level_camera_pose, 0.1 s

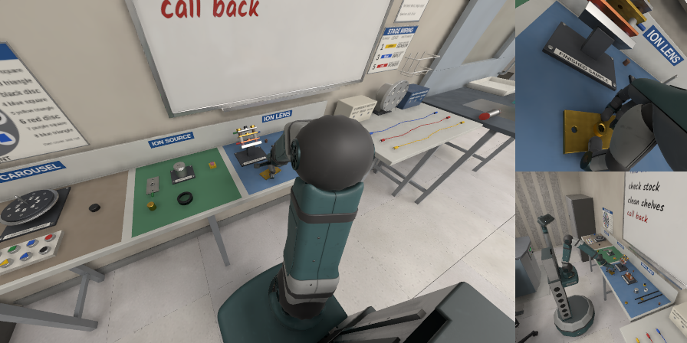R 61 564 581, 0 100 2, -5 -2 100, 17, tips 17 23 106, 17 67 107, 6 43 75. Base. Head -27 44. Camera 566, 0 69 72, 100 0 0
R515641395500600502495498600017t500500500i500500500m500500500 B500500500 E500500

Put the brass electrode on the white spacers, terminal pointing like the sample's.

R515641395500600502495498600011t501504500i501495500m501500500
